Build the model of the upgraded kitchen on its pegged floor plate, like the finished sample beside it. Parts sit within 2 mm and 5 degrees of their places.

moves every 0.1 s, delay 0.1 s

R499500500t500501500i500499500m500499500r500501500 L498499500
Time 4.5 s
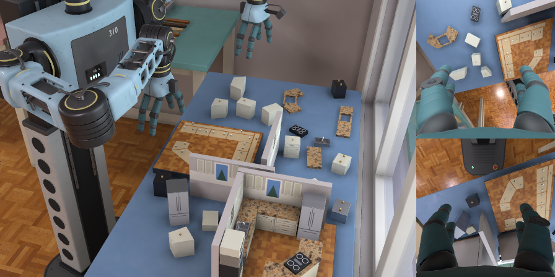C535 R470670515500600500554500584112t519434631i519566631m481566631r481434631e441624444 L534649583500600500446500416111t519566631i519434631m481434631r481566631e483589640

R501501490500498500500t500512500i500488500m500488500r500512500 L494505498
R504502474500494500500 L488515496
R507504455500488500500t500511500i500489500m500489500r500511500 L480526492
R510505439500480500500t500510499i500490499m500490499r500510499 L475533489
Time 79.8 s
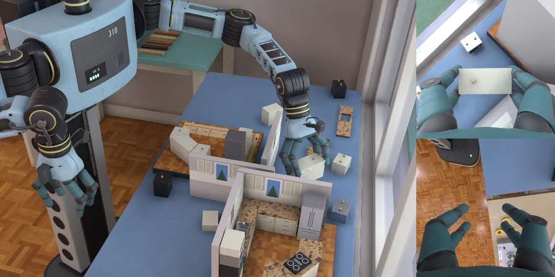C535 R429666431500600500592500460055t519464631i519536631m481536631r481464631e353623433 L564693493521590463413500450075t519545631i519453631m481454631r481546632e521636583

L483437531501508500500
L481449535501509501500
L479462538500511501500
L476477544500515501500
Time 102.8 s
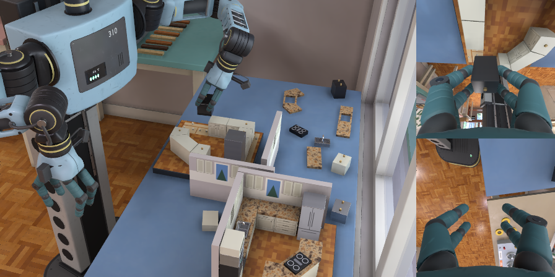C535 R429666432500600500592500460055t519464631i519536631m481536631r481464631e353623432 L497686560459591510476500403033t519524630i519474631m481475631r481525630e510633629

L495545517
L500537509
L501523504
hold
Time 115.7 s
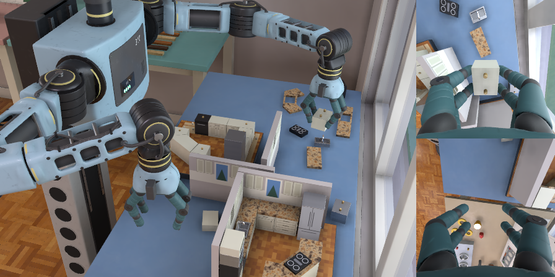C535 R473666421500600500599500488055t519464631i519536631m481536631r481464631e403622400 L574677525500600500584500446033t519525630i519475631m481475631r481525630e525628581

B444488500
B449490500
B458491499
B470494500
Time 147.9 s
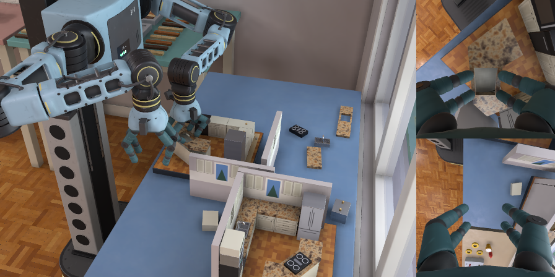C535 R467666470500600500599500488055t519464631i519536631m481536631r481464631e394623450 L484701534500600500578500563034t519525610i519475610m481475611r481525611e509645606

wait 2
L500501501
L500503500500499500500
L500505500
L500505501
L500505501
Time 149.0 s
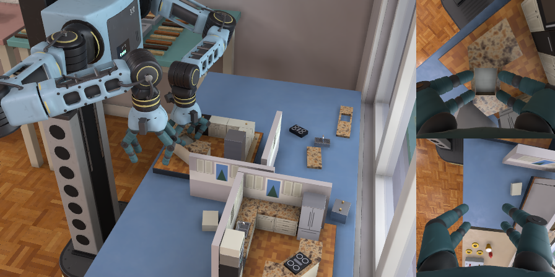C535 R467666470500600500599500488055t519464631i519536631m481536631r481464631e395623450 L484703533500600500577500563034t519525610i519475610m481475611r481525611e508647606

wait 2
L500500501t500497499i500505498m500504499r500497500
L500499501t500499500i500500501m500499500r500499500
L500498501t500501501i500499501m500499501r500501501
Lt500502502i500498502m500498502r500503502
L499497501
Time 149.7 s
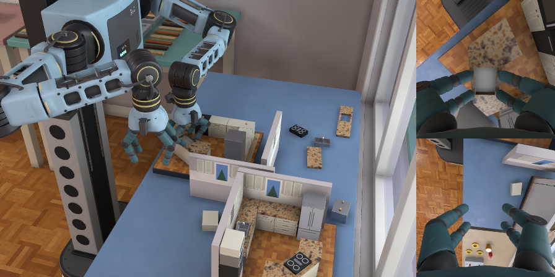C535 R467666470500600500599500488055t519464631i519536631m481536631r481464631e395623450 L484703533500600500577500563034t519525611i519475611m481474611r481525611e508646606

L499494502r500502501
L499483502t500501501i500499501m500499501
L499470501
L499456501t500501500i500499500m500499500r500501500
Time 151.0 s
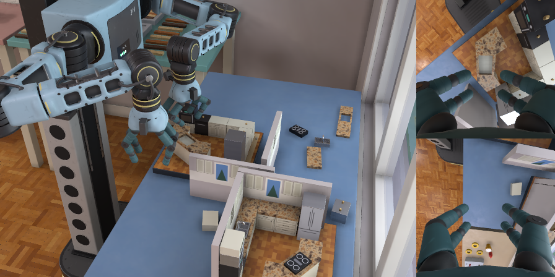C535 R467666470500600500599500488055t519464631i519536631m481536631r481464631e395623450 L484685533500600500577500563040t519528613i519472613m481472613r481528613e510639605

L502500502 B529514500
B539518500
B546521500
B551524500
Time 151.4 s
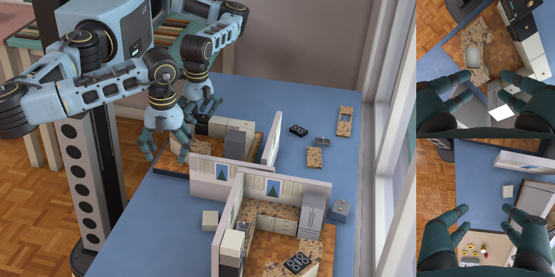C535 R476666472501600500599499488055t519464631i519536631m481536631r481464631e407623452 L493685535500600500577499563040t519528613i519472613m481472613r481528613e523639607

B552525500
B551524500
B547521500
B540518500
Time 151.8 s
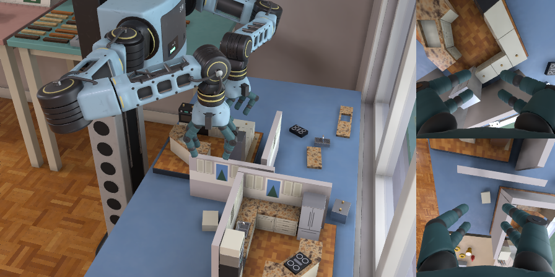C535 R505666476500600500599500488055t519464631i519536631m481536631r481464631e432623456 L521685539500600500577500563040t519528613i519472613m481472613r481528613e547639610

B530514500
B519509500
B508504500
hold
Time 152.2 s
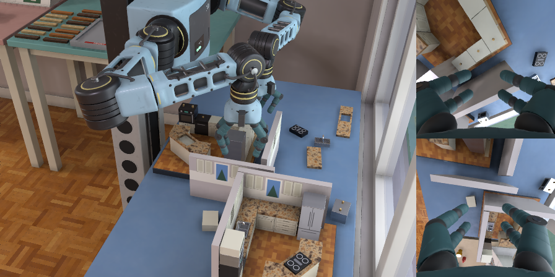C535 R520666478500600500599500488055t519464631i519536631m481536631r481464631e446622458 L537685541499600500577500563040t519528613i519472613m481472613r481528613e562639612

hold
hold
hold
hold
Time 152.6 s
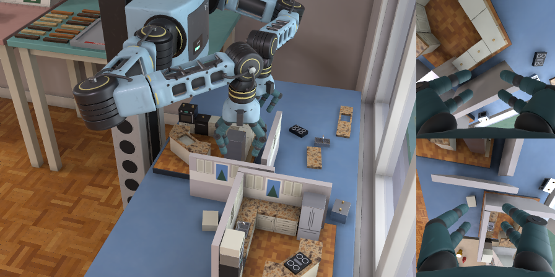C535 R519666478500600500599500488055t519464631i519536631m481536631r481464631e447623458 L536685541500600500577500563040t519528613i519472613m481472613r481528613e562639613

hold
hold
hold
hold
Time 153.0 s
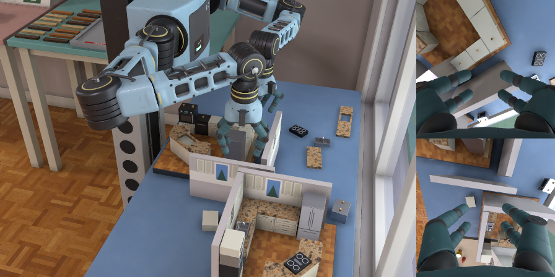C535 R520666478500600500599500488055t519464631i519536631m481536631r481464631e447623458 L536685541500600500577500563040t519528613i519472613m481472613r481528613e562639613

hold
L503485503500502500500
L507473506500506500500t500498499i500504499m500503499r500496499
L517471512500515500500t500499499i500502499m500501499r500499499
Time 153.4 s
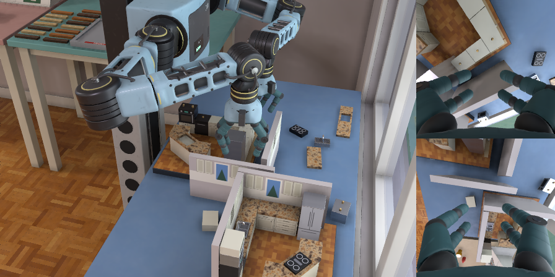C535 R520666478500600500599500488055t519464631i519536631m481536631r481464631e447623458 L537684541500600500578500563040t519528613i519472613m481472613r481528613e563638613

L528480518500526500500t500498499i500504499m500504499r500496499e510478521
L536492522500538500500t500501500i500499500m500499500r500501500e511481529
L540500524500548500500t500498499i500503499m500503499r500497499
L540504524500554500500t500500499i500499499m500499499r500501499
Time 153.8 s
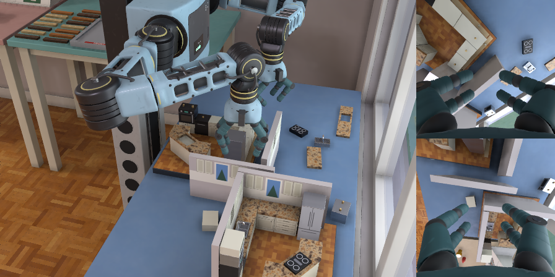C535 R520666478500600500599500488055t519464631i519536631m481536631r481464631e447622458 L545677546500600500591500541036t519527612i519474612m481474612r481526612e566632619

L538505523500557500500
L535505522500557499500t500501500i500498500r500502500
L533507520500557499500m500499500
L532510519500558499500
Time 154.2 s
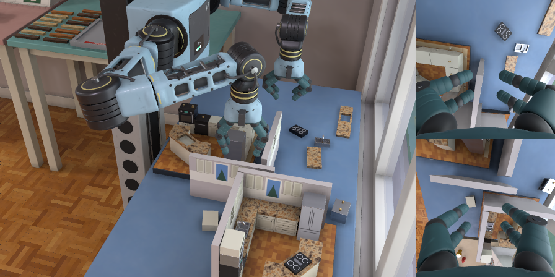C535 R520666478500600500599500488055t519464631i519536631m481536631r481464631e447623458 L557678553499600500599501486036t519526611i519474611m481474611r481526611e568631629

L531513519500558500500
L530514519500558500500
L529515518500558500500
L529515518499557499500
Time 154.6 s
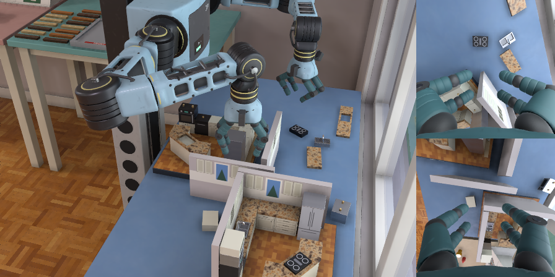C535 R520666478500600500599500488055t519464631i519536631m481536631r481464631e447623458 L569682559499600500562501422037t519527611i519473611m481473611r481527611e568631636

L528515518499558499500
L529515518499558499500
L529515518500558500500
L529515518500557500500
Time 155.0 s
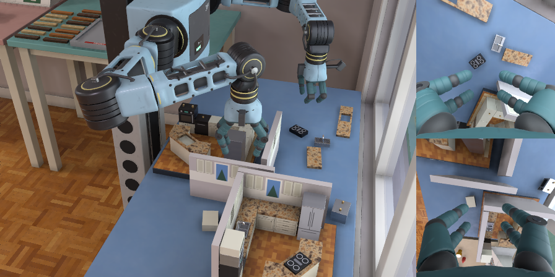C535 R520666478500600500599500488055t519464631i519536631m481536631r481464631e447623458 L578687564500600500508500400037t519527611i519473611m481473611r481527611e568632641

L530515518500557499500
L531516519500558499500
L532517520500558499500
L533517521500558500500
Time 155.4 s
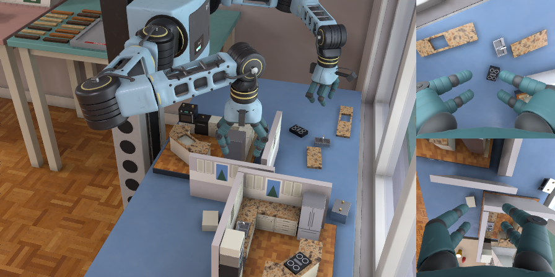C535 R520666478500600500599500488055t519464631i519536631m481536631r481464631e447623458 L589693571500600500438500422037t519527611i519473611m481473611r481527611e568633644

L535518521500558500500
L538520523500557500500
L541524525499555499500
L541531525499548499500
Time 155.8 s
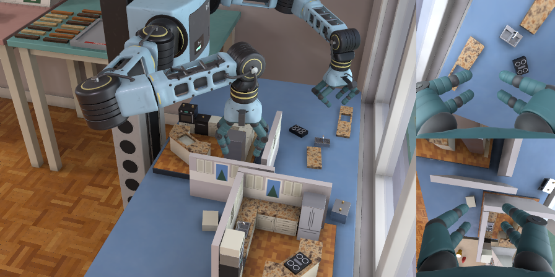C535 R520666478500600500599500488055t519464631i519536631m481536631r481464631e447623458 L602699578499600501403499478037t519527611i519473611m481473611r481527611e567635645

L537537522499539499500
L525538516500525499500
L514534510500513499500
L505522504
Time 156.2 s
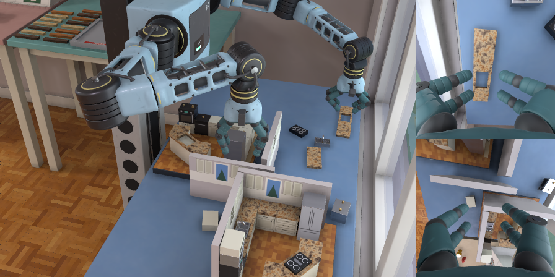C535 R520666478500600500599500488055t519464631i519536631m481536631r481464631e447623458 L614711585499600500403499525037t519527611i519473611m481473611r481527611e567639643

L501511502500502499500
hold
L499500501
hold
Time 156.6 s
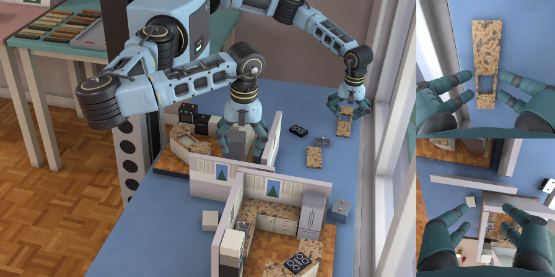C535 R520666478500600500599500488055t519464631i519536631m481536631r481464631e447623458 L616717586500600500405500530037t519527611i519473611m481473611r481527611e566642641

hold
hold
L499507501
L499515501
L499518501
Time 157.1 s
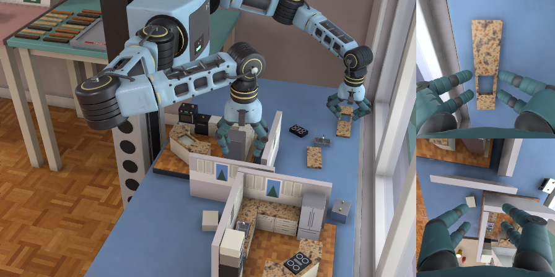C535 R520666478500600500599500488055t519464631i519536631m481536631r481464631e447623458 L616718586500600500405500530037t519527611i519473611m481473611r481527611e566642641

L499516501
L499510501
hold
hold
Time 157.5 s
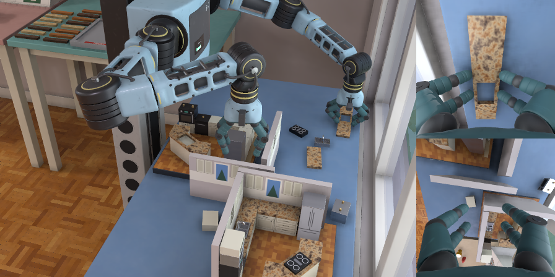C535 R520666478500600500599500488055t519464631i519536631m481536631r481464631e447623458 L616723586500600500405500530037t519527611i519473611m481473611r481527611e566644639

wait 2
Li500510498m500510498
hold
Li500503499
Lt500498499m500498500r500496499
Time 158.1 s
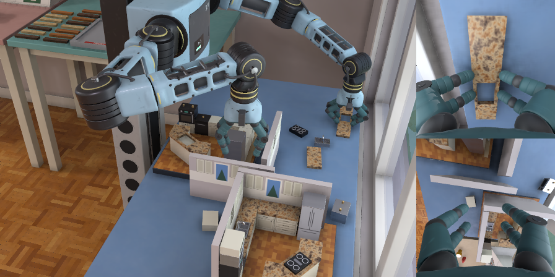C535 R520666478500600500599500488055t519464631i519536631m481536631r481464631e447623458 L616723586500600500405500530034t519527611i519476611m481476611r481527611e566644639

Lt500496498i500500498m500500498r500494497
Lt500495498m500501498r500493497
Lt500494496i500504496m500504496r500492495
Lt500494497i500506496m500506496r500492496
Li500507495m500508495r500492495
Lt500494497i500508495r500491495
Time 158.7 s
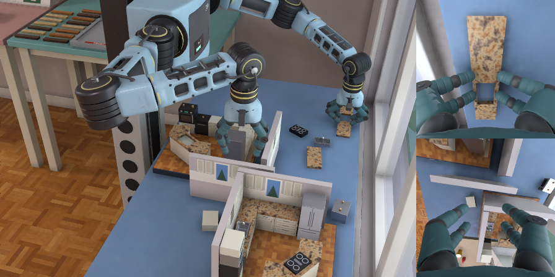C535 R520666478500600500599500488055t519464631i519536631m481536631r481464631e447623458 L616723586500600500405500530030t519523609i519477609m481477609r481524609e566644639

Lm500509495
hold
L499498501
L499489501
L499478501
L499468501
L499466501
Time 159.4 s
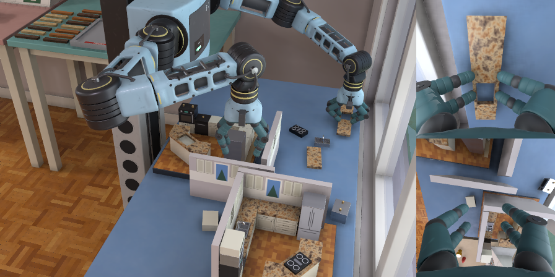C535 R520666478500600500599500488055t519464631i519536631m481536631r481464631e447623458 L616720586500600500405500530030t519523609i519477609m481477609r481524609e566643640

L499474501
L499486501
hold
hold
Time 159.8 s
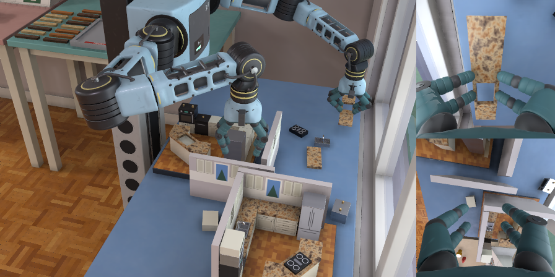C535 R520666478500600500599500488055t519464631i519536631m481536631r481464631e447623458 L616711586500600500405500530030t519523609i519477609m481477609r481524609e567639643

hold
B499499500
B496493500
B489481500
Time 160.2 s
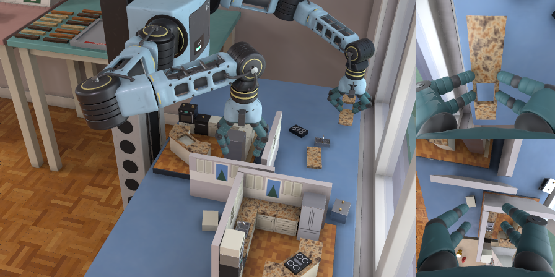C535 R520666478500600500599500488055t519464631i519536631m481536631r481464631e446623458 L615711586500600500405500530030t519523609i519477609m481477609r481524609e567639643

B481467499
B475457499
B472453499
B473454499
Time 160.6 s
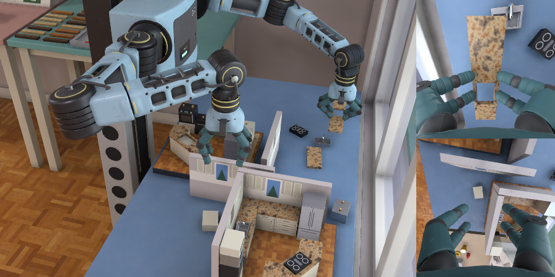C535 R506666466500600500599500487055t519464631i519536631m481536631r481464631e435623448 L603711573500600500405500530030t519523609i519477609m481477609r481524609e556639633

B476458499
B481467500
B488480500
hold
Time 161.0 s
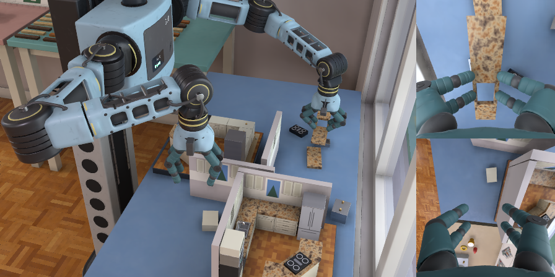C535 R492666452500600501599500487055t519464631i519536631m481536631r481464631e421623433 L588711559500600501405500530030t519523609i519477609m481477609r481524609e541639618

hold
hold
hold
hold
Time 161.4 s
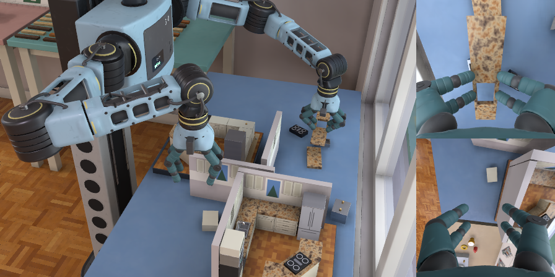C535 R493666453500600500599500487055t519464631i519536631m481536631r481464631e419623432 L589712560500600500405500530030t519523609i519477609m481477609r481524609e539639616

hold
hold
hold
L499490502
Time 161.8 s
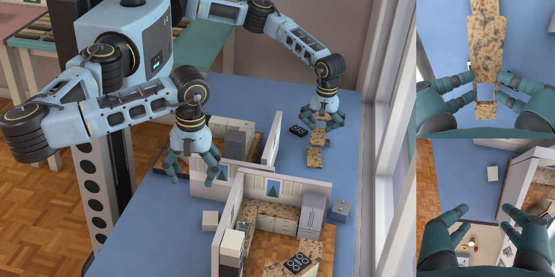C535 R492666452500600500599500487055t519464631i519536631m481536631r481464631e419623432 L588711559500600500405500530030t519523609i519477609m481477609r481524609e539639616

L496478501500499500500
L487463501500496500500
L477453501500492500500
L466446502500485500500
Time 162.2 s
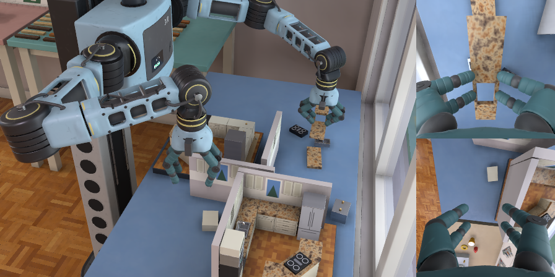C535 R492666452500600500599500487055t519464631i519536631m481536631r481464631e419623432 L586703559500600500404500528030t519523609i519477609m481477609r481524609e540636619

L456443502500478500500
L448446502500470501500
L444451502500464501500
L444463502500460501500
